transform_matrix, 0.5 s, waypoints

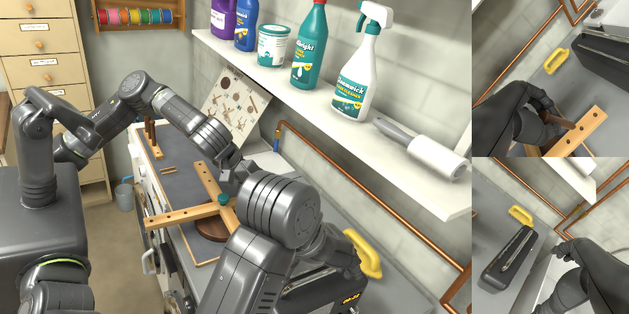R 439 -401 333, 0 0 -100, 100 0 0, 96, tips 15 -12 123, 21 106 124, 4 106 125, -13 107 122, -28 104 102. L 492 -133 218, -1 1 -100, -96 27 1, 8, tips 16 -37 125, 22 -61 122, 4 -60 120, -10 -40 66, -21 -39 60. Base. Camera 167 -611 762, 41 72 -57, 89 -44 8
right matrix: 0.001 1.000 -0.003 0.439 1.000 -0.001 0.001 -0.401 0.001 -0.003 -1.000 0.333; gripper: 0.096; thumb: 0.015 -0.012 0.123; index: 0.021 0.106 0.124; middle: 0.004 0.106 0.125; ring: -0.013 0.107 0.122; little: -0.028 0.104 0.102
left matrix: -0.266 -0.964 -0.011 0.492 -0.964 0.266 0.008 -0.133 -0.005 0.012 -1.000 0.218; gripper: 0.008; thumb: 0.016 -0.037 0.125; index: 0.022 -0.061 0.122; middle: 0.004 -0.060 0.120; ring: -0.010 -0.040 0.066; little: -0.021 -0.039 0.060
base: 0.000 0.000 0.000

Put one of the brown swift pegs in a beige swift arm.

right matrix: 0.000 1.000 -0.003 0.438 1.000 0.000 0.000 -0.401 0.000 -0.003 -1.000 0.333
left matrix: -0.266 -0.964 -0.008 0.491 -0.964 0.266 0.005 -0.132 -0.003 0.009 -1.000 0.204; gripper: 0.000; thumb: 0.015 -0.046 0.122; index: 0.021 -0.057 0.121; middle: 0.005 -0.055 0.117; ring: -0.010 -0.040 0.065
